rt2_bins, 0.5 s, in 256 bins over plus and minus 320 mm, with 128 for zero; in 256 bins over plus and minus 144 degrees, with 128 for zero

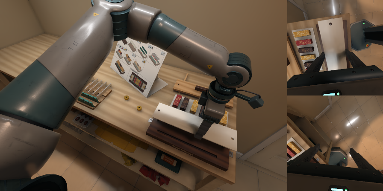R 432 -459 136, 0 1 -100, -83 -56 0, 128. L 458 -115 114, 0 0 -100, -98 17 0, 87. Base. Camera 132 19 562, 67 20 -71, 29 -96 0

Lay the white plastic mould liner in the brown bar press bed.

0 128 122 125 128 128 126 0 128 128 127 128 128 128 103 128 128 128
